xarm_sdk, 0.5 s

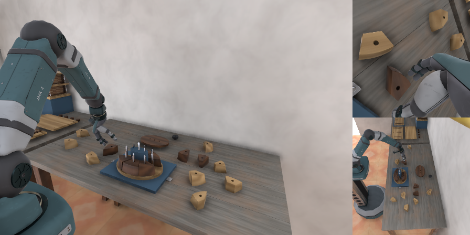R 580 189 73, 28 -50 -82, 11 86 -49, 73, tips 15 3 124, 24 90 125, 6 91 125. Base. Camera -89 -432 514, 88 34 -34, 37 -93 3
arm.set_servo_cartesian([579.8, 189.4, 73.2, -149.1, 17.2, -176.9])
arm.set_gripper_position(643)
arm.move_thumb(15.0, 3.0, 124.5)
arm.move_index(24.3, 90.4, 125.4)
arm.move_middle(6.1, 90.9, 125.4)
base.move(0.0, 0.0, 0.0)

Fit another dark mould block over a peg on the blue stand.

arm.set_servo_cartesian([581.1, 187.4, 64.7, -171.0, 26.0, -209.2])
arm.set_gripper_position(644)
arm.move_thumb(15.0, 2.7, 124.5)
arm.move_index(24.3, 90.6, 125.4)
arm.move_middle(6.1, 91.1, 125.5)
